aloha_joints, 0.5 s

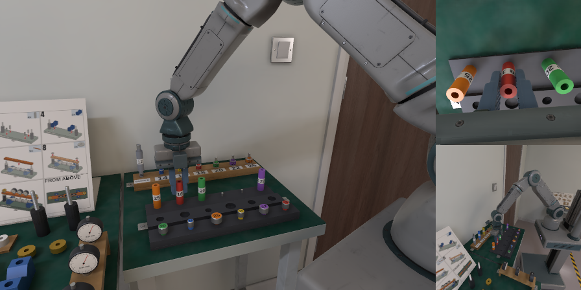R joints -16 43 9 99 -9 39 47, 553 199 45, -1 0 -100, -30 -95 0, 18. Torso joints 518. Base. Camera 12 471 392, 76 -55 -35, -59 -81 1
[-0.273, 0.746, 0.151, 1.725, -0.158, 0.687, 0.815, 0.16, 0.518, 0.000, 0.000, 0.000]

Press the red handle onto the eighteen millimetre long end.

[-0.179, 0.705, 0.161, 1.632, -0.140, 0.821, 0.707, 0.00, 0.518, 0.000, 0.000, 0.000]
